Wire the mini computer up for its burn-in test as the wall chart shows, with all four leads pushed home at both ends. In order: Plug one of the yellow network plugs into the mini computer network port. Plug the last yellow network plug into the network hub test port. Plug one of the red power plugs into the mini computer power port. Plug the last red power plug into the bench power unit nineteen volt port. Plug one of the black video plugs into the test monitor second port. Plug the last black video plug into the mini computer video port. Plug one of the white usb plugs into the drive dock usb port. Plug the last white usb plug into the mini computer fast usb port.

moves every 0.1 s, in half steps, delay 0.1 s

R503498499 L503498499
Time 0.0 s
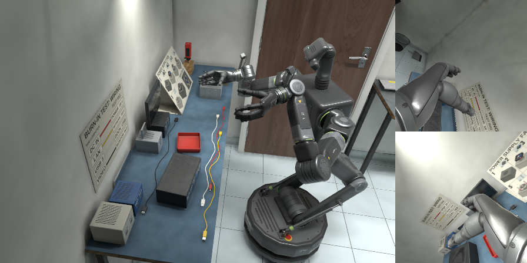C538 R521686590442501419419507558096t515488623i521606624m504606625r487607622l472604602e582740667 L543648486401503516516488598096t515512623i521394624m504394625r487393622l472396602e610695448

R502504501 L502504501e483522510
R500520500e496512509 L499520502e454564532
R498540499e491526513 L494540501e430600549
R496556499501500498500e490538515 L494556498501500498500e421618560
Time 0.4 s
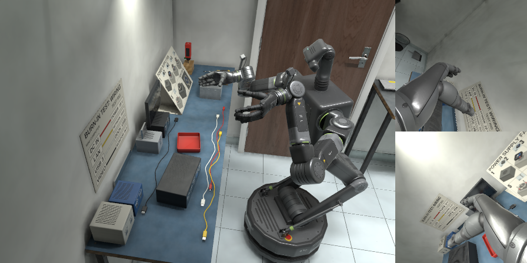C538 R522688590442501419419507558096t515488623i521606624m504606625r487607622l472604602e582741668 L543650486401503516516488598096t515512623i521394624m504394625r487393622l472396602e606700450

R497560501e491546513 L497560498e438606548
R500554500e492546512 L500556500e473564508
R506544499e487542508 L504544501e502524472
R507536500e482538505 L508534498e515502457
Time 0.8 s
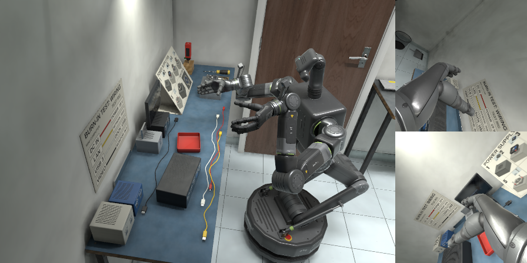C538 R520701590442502419419508558096t515488623i521606624m504606625r487607622l472604602e580750670 L541663486401504516516488598096t515512623i521394624m504394625r487393622l472396602e595720458

R507528500e475534505 L510530500e514498461
R506516502499500502500e472522502 L510516500499500502500e506494473
R506500502e482506502 L509500501e505492486
Re496498502
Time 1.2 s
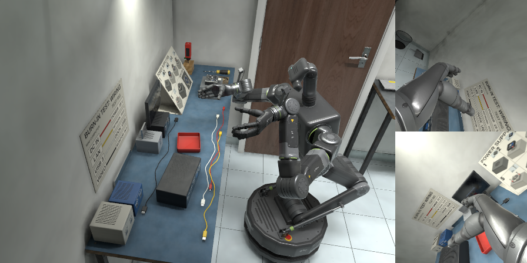C538 R521706590442502419419508558096t515488623i521606624m504606625r487607622l472604602e576757671 L542668486401503516515488598096t515512623i521394624m504394625r487393622l472396602e597720450

hold
hold
hold
R498500499
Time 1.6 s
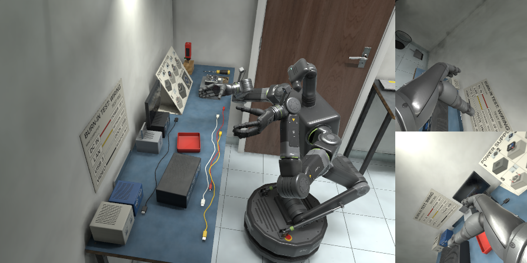C538 R522705590442501419419507558096t515488623i521606624m504606625r487607622l472604602e575756672 L543667486401503516516488598096t515512623i521394624m504394625r487393622l472396602e598718450

B501505497
B503514492
B505525485
B508535480
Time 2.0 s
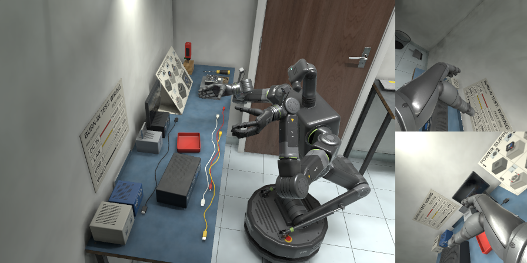C538 R522705590441501420420508559096t515488623i521606624m504606625r487607622l472604602e576756670 L541667485402503518517489598096t515512623i521394624m504394625r487393622l472396602e596719448

B510544474
B512551470
B514558465
B515562463
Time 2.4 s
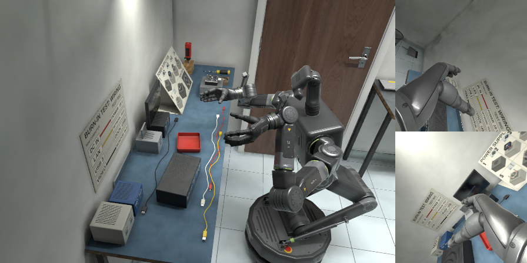C538 R523705580434501425425507566096t515488623i521606624m504606625r487607622l472604602e583756657 L534667474403503526525488596096t515512623i521394624m504394625r487393622l472396602e587719434

B516565461
B516566460
B516566461
B515562463
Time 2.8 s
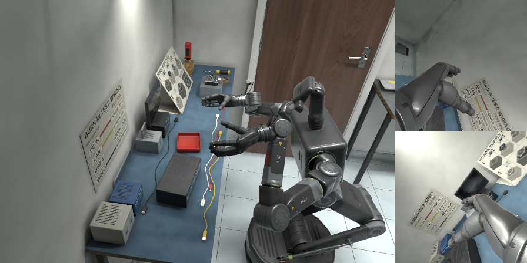C538 R524705566426502433433507574096t515488623i521606624m504606625r487607622l472604602e592756637 L522667460407503537536488592096t515512623i521394624m504394625r487393622l472396602e570719415

B514559464
B512552469
B510546473
B508537478
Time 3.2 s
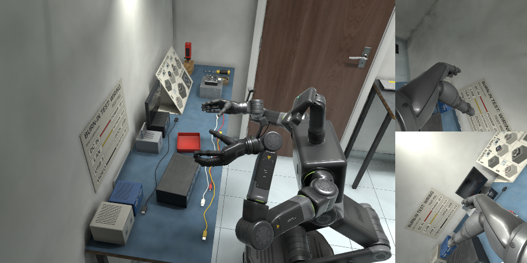C538 R523705554420502441441507580096t515488623i521606624m504606625r487607622l472604602e598756617 L511667449411503546545488588096t515512623i521394624m504394625r487393622l472396602e553719399

B506528483
B504517490
hold
hold
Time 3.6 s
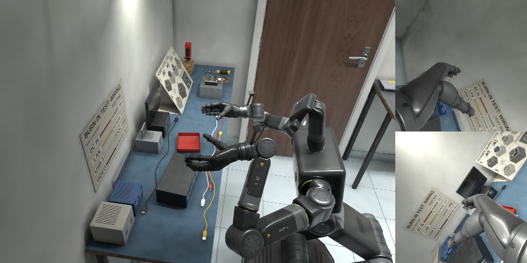C538 R522705549417502444444507583096t515488623i521606624m504606625r487607622l472604602e601756608 L505667444413503550549488586096t515512623i521394624m504394625r487393622l472396602e544719392

hold
hold
hold
hold
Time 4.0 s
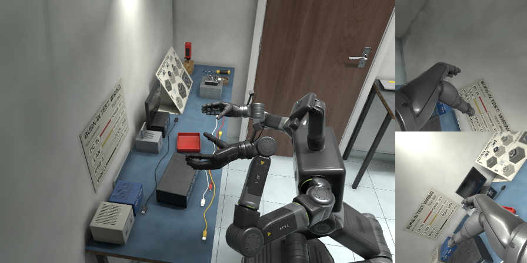C538 R522705550417501444444507583096t515488623i521606624m504606625r487607622l472604602e601756608 L506667446413503550549488586096t515512623i521394624m504394625r487393622l472396602e544719392

hold
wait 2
Li499500500m500508500r500502501
Li497500500m500530494r500525500l501510505
Li495500500m501553474r501555484l504540505
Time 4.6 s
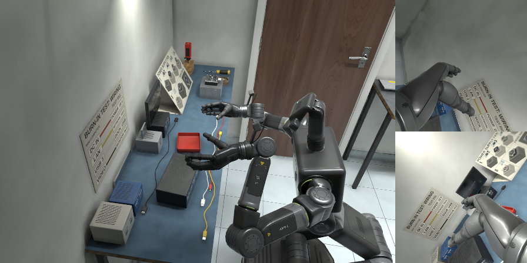C538 R522705550417501444444507583096t515488623i521606624m504606625r487607622l472604602e601756608 L506667445413503550549488586096t515512623i521394624m504396625r487394622l472396602e544719392

Li495500500m502550454r502558458l507562483
Lm502528458r502536446l506550456
Lr501512464l503522457
Lr501501486l500502475
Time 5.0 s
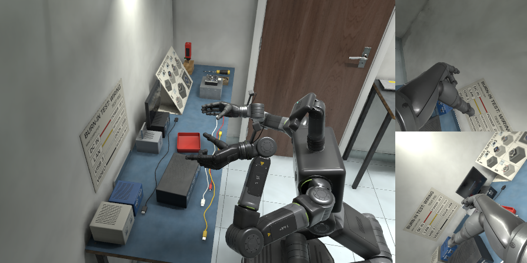C538 R522705550417501444444507583096t515488623i521606624m504606625r487607622l472604602e601756608 L506667445413503550549488586072t515512623i515395624m506455582r489459582l478459586e544719392

Lm500501498r500500497l500500494
Lr500500498l501500498
Ll501500498
hold
hold
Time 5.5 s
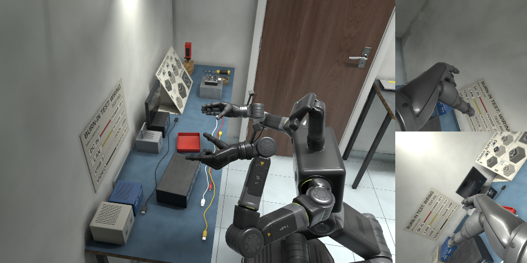C538 R522705550417501444444507583096t515488623i521606624m504606625r487607622l472604602e601756608 L506667445413503550549488586072t515512623i515395624m506457574r490460566l479461560e544719392

Ri499500500m500495500r500499500
Ri497500500m500471496r500482501l500495503
Ri495500500m501447477r501452490l503467506
Rm502449460r502438461l507440489
Ri497500500m502470456r502458450l507444460
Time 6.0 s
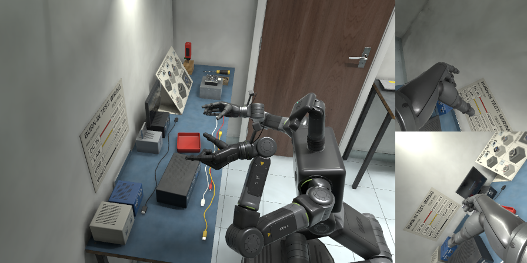C538 R522705550417502444444507583086t515488623i518605624m504573619r488583622l473593607e601756608 L506667445413503550549488586072t515512623i515395624m506457574r490460566l479461560e544719392

Rr501484463l502472455
Rr501498482l501495473
Rm500500497
Rm500500499r500500495l501500498
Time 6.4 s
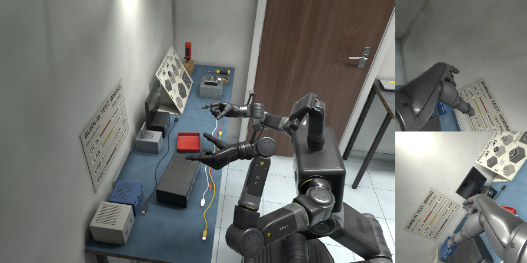C538 R522705550417501444444507583071t515488623i515605624m506544576r490540573l478538566e601756608 L506667445413503550549488586072t515512623i515395624m506457574r490460566l479461560e544719392

Rr500500498l501500498
hold
Rr500500499l500500498
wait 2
Rl500501499
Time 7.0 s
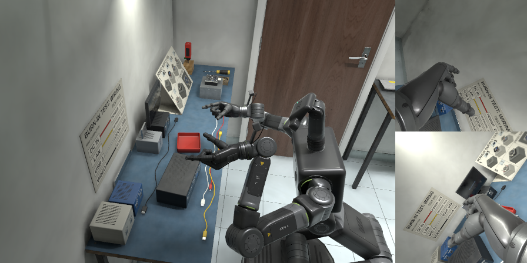C538 R522705550417501444444507583072t515488623i515605624m506544574r490540566l479539560e601756608 L506667445413503550549488586072t515512623i515395624m506457574r490460566l479461560e544719392

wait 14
Rt500505501i500490501 L502504497492502497500t500495502i500511502
Rt500511501i500485501 L503512495486504493500t500489502i500517500
Rt500512501i500485496 L506520492476508489500i500515496e520494467
Rt500511499i500487488 L507526490470510487500t500489500i500511489e530486453
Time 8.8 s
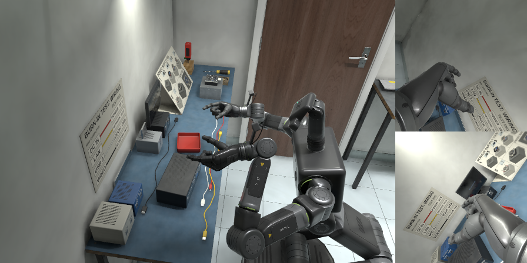C538 R522705550417501444444507583057t515496624i515592625m506544574r490540566l479539560e601756608 L506669445414509551550492586057t515504625i515409625m506457574r490460566l479461560e545719391

Rt500510493i501488483 L508530488467510485500t500491495i501511484e537478446
Rt500512486i501490488 L508532488465510484500t500491491i501511488e538478448
Rt500511484i501490494 L507530490465512484500t500490485i501510494e538478455
Rt501511489i500497499 L505530489465512484500t501489486i501505499e534484460
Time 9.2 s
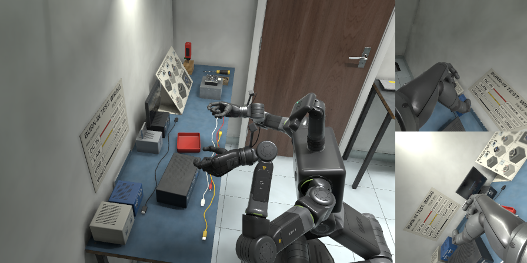C538 R522705550417501444444507583033t516512614i516576608m506544574r490540566l479539560e601756608 L507676443420530552556506582036t516492618i516424608m506457574r490460566l479461560e551715381

Rt501511495i501495500 L504530491465512484500t501488491i501505500e528488470
Rt500504499i501495498m500500499r500501499l500500499 L504532491465510484500t500493497i500501499e521492476
Rt500500499i500498500m500500499r500501500l501500500 L506532492465510484500t500496498i501508497m500500499r500499499l500499499e521488480
Rt501501499i500500501m500499500 L507532493465510484500t500501499i500501500m500499500r500499500e523484477
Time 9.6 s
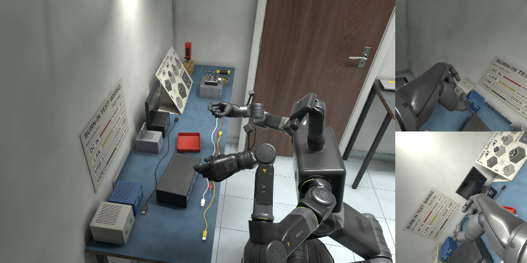C538 R522705550417502444444507583020t516521607i517569607m506544574r490540565l478539559e601756608 L508684441428550548564519575021t516479607i517430607m506457574r490460566l479461560e557712375

Ri500501501m500500501r500500501 L507530493465512484500t501498499
Rt500503500 L505532493465512484500r500500501
Rt500506499i501493498m500500499r500500499l500500499 L503530492465512484500t500498500i500501500
Rt500501500i500499500m500500499r500499500l499500500 L505532493465510484500t500498500i500499500m500501500
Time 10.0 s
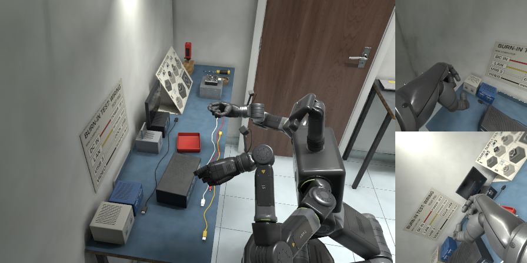C538 R522705550417502444444507583018t517523606i517570608m506544575r490540566l479539560e600756608 L509692439439569539572528564019t517477606i517431608m506456574r490459566l479461559e561710372

Ri500501500r500499500 L506532495464510485500i500499500
Rm500500501r500500501 L506532495466510486500t500499500i500499500e508488496
Rl501500500 L506532495467510485500e511482495
L505532493465510484500e509482494
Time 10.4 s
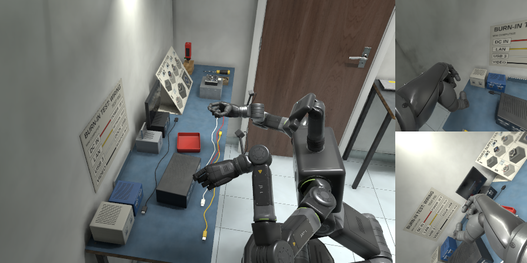C538 R522705550417501444444507583017t517524606i517569607m506543574r490540566l478539560e600756608 L510699437449583524579534551017t517476606i517430608m506457574r490460566l479461559e561709371

L503534495465512484500e506484499
L503536495465512484500e503484502
L505534496465510484500e500486500
L506534495467510485500e499484504
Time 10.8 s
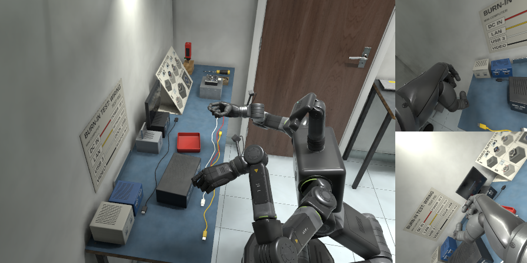C538 R522705550417502444444507583017t517524606i517569607m506543575r490540566l479539560e601756608 L510707436461592507587535536017t517476606i517430608m506457574r490460566l479461559e563706371

L506534495467510485500e504482505
L506534495465512484500e502478508
L505536496465512484500e501478506
L505536496464510485500e499476509
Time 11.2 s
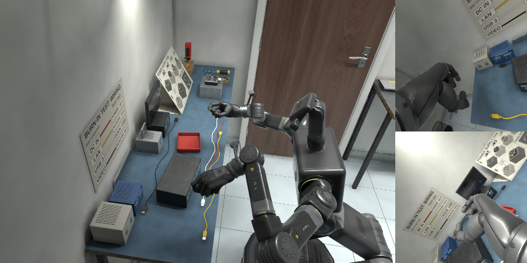C538 R522705550417502444444507583017t517524606i517569607m506543575r490540566l479539560e601756608 L512714434471595487593531521017t517476606i517430608m506457574r490460566l479461559e563702371

L505536496466510486500e498474513
L505536496465510484500e498474511
L505536496465512484500e497472515
L506536495465512484500e496474517
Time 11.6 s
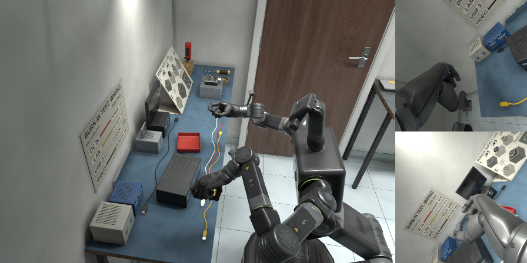C538 R522705550417502444444507583017t517524606i517569607m506543575r490540566l479539560e600756608 L512722432479592466597524507017t517476606i517430608m506457574r490460566l479461559e563697373

L506538495467510485500e492478519
L506538495467510485500e493474522
L506538495465510484500e491470528
L506538495465510484500e490470529
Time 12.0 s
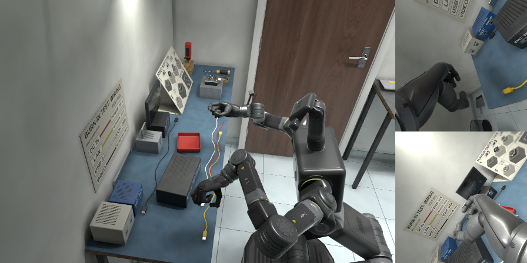C538 R522705550417501444444507583017t517524606i517569607m506543575r490540566l479539560e601756608 L514730430486583446599514495017t517476606i517430608m506457574r490460566l479461559e562692377

L505534496469510486500e490472529
L505528496475508490500e489482527
L505522496481506492500
L504514498487504494500
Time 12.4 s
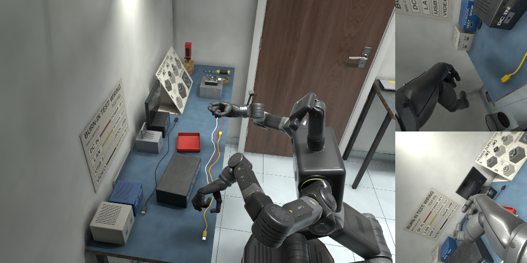C538 R522705550417501444444507583017t517524606i517569607m506543575r490540566l479539560e601756608 L514736429489571431599503488017t517476606i517430608m506457574r490460566l479461559e560687383

L502508497493504495500
hold
L503498499500500500500
hold
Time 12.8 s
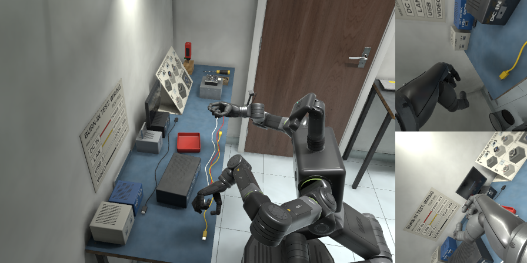C538 R522705550417501444444507583017t517524606i517569607m506543575r490540566l479539560e601756608 L515738428489568428599500485017t517476606i517430608m506457574r490460566l479461559e559687384

hold
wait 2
R504496498
L503496499
hold
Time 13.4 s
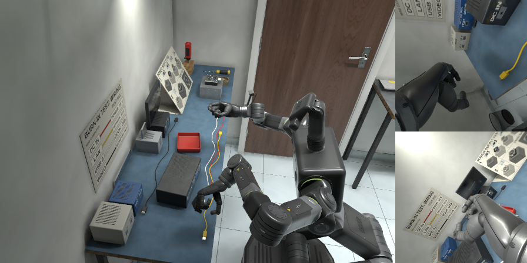C538 R522705550417502444444507583017t517524606i517569607m506543575r490540566l479539560e601756608 L515738428490568428599500486017t517476606i517430608m506457574r490460566l479461559e559687384

hold
hold
R502498497
R502496487497494501500
R501494467494484501500e494490501
